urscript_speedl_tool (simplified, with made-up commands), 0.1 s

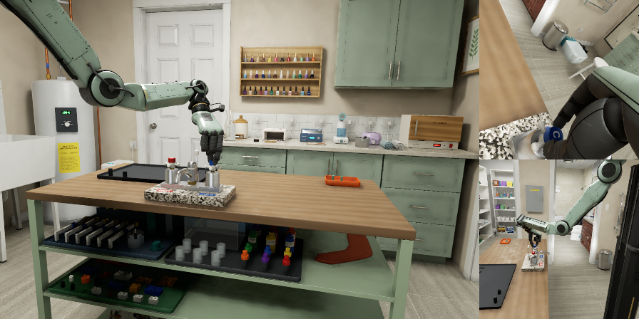R -88 179 1045, 0 100 0, 44 0 -90, 9, tips 20 36 149, 21 76 150, 9 54 76, -13 52 68. Base. Camera 1143, 0 17 99, 100 -2 0

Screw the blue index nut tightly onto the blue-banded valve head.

speedl(in_tool([-0.003, 0.000, 0.004, 0.02, 0.03, -0.80]), a=5)
rq_move(233)
set_thumb([0.000, 0.000, 0.000])
set_index([0.000, 0.000, 0.000])
set_middle([0.000, 0.000, 0.000])
set_ring([0.000, 0.000, 0.000])
set_base([0.000, 0.000, 0.00])
